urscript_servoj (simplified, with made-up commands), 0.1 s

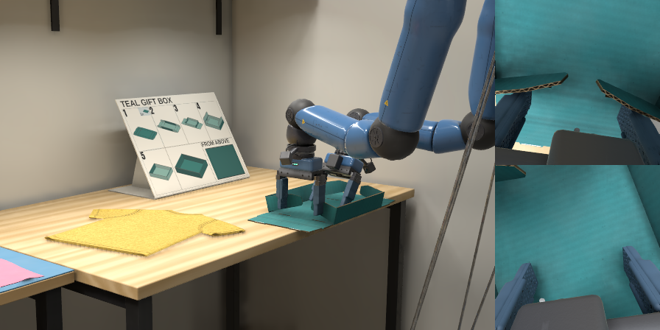R joints 3 -2 98 28 -89 -75, 454 -129 20, 14 46 -88, 96 -28 0, 94. L joints -28 13 86 0 -99 -69, 467 11 31, 1 0 -100, -99 12 -1, 94. Torso joints 699. Base. Camera -302 1498 414, 52 -84 -17, -85 -53 0
right: servoj([0.0475, -0.0315, 1.7023, 0.4857, -1.5455, -1.3104])
right: rq_move(0)
left: servoj([-0.4872, 0.2300, 1.5020, -0.0036, -1.7285, -1.2002])
left: rq_move(0)
set_torso([0.699])
set_base([0.000, 0.000, 0.0000])

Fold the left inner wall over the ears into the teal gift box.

right: servoj([0.0433, -0.0294, 1.6730, 0.4788, -1.5224, -1.3184])
left: servoj([-0.4297, 0.2046, 1.5451, -0.0035, -1.7462, -1.2185])
set_base([0.000, 0.000, -0.0002])
